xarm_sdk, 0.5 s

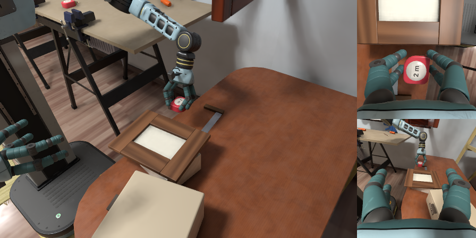R 421 -73 330, -10 97 -20, 99 13 11, 112, tips 19 -66 131, 19 66 131, -19 66 131, -19 -66 131. L 421 371 134, 5 -43 -90, -99 -11 0, 37, tips 19 27 131, 19 -27 131, -19 -33 132, -19 33 132. Camera 896 -156 697, -50 55 -67, 78 63 -6
right.set_servo_cartesian([421.0, -72.6, 329.9, 152.3, -76.9, 124.3])
right.set_gripper_position(850)
right.move_thumb(18.6, -65.8, 131.2)
right.move_index(18.6, 65.7, 131.2)
right.move_middle(-18.6, 65.7, 131.2)
right.move_ring(-18.6, -65.7, 131.2)
left.set_servo_cartesian([421.2, 370.9, 133.9, -179.8, -25.6, -83.5])
left.set_gripper_position(285)
left.move_thumb(18.6, 26.9, 131.0)
left.move_index(18.6, -26.8, 131.2)
left.move_middle(-18.6, -33.0, 131.9)
left.move_ring(-18.6, 32.6, 131.8)

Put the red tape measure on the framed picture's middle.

right.set_servo_cartesian([421.4, -72.8, 329.7, 152.1, -76.9, 124.5])
left.set_servo_cartesian([448.6, 273.8, 161.0, -180.2, -26.3, -70.7])
left.set_gripper_position(290)
left.move_thumb(18.6, 27.7, 131.0)
left.move_index(18.6, -27.2, 131.3)
left.move_middle(-18.6, -4.8, 123.8)
left.move_ring(-18.6, 4.6, 123.7)
